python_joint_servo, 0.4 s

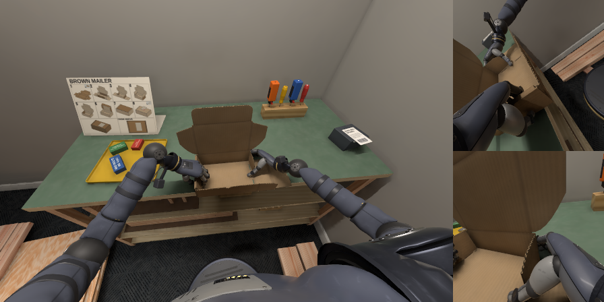R joints 3 48 -22 99 88 -24 9, 517 -210 899, 15 77 -62, 99 -6 16, 96, tips 21 -11 123, 21 106 124, 4 107 126, -12 106 122, -29 103 103. L joints 33 18 -38 94 66 -87 -52, 465 34 902, -1 0 -100, 10 99 0, 15, tips 17 -44 119, 21 -73 125, 4 -75 124, -12 -77 121, -27 -83 109. Torso joints 766. Base. Head -13 49. Camera 122 -16 1475, 65 -15 -75, -23 -97 0
right.servo_j([0.050, 0.832, -0.377, 1.734, 1.540, -0.423, 0.161])
right.gripper.move(0.096)
right.move_thumb(0.021, -0.011, 0.123)
right.move_index(0.021, 0.106, 0.124)
right.move_middle(0.004, 0.107, 0.126)
right.move_ring(-0.012, 0.106, 0.122)
right.move_little(-0.029, 0.103, 0.103)
left.servo_j([0.584, 0.321, -0.665, 1.637, 1.146, -1.518, -0.903])
left.gripper.move(0.015)
left.move_thumb(0.017, -0.044, 0.119)
left.move_index(0.021, -0.073, 0.125)
left.move_middle(0.004, -0.075, 0.124)
left.move_ring(-0.012, -0.077, 0.121)
left.move_little(-0.027, -0.083, 0.109)
torso.move(0.766)
base.move(0.000, 0.000, 0.000)
head.move(-0.233, 0.849)

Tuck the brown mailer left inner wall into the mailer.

right.servo_j([0.063, 0.816, -0.392, 1.692, 1.563, -0.455, 0.139])
right.move_thumb(0.009, -0.007, 0.123)
right.move_middle(0.004, 0.106, 0.126)
right.move_ring(-0.022, 0.101, 0.123)
right.move_little(-0.030, 0.100, 0.105)
left.servo_j([0.592, 0.312, -0.669, 1.622, 1.145, -1.518, -0.905])
left.gripper.move(0.000)
left.move_thumb(0.020, -0.068, 0.106)
left.move_index(0.020, -0.054, 0.120)
left.move_middle(0.004, -0.064, 0.122)
left.move_ring(-0.012, -0.070, 0.121)
left.move_little(-0.027, -0.080, 0.109)
torso.move(0.765)
head.move(-0.232, 0.849)
